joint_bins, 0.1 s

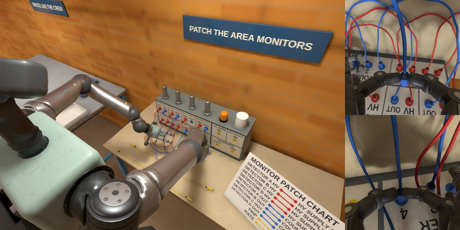R joints 66 3 -121 34 -23 -6 42, 750 -77 63, 54 13 -83, -5 99 13, 5, tips 0 -16 130, 23 78 145, 0 7 130, -23 78 145. L joints 84 30 -125 97 -32 -40 58, 605 147 153, 57 -4 -82, -1 100 -5, 9, tips 0 17 130, 23 -88 141, 0 -9 131, -23 -77 145. Torso joints 928. Base. Camera 36 -467 1071, 56 48 -68, 59 -80 -9

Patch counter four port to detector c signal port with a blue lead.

131 136 129 146 128 118 130 0 128 126 130 128 131 126 128 131 131 128 131 126 128 128 128 129 128 127 128 1 128 128 128 128 128 128 128 128 128 128 128 128 128 128 128 128
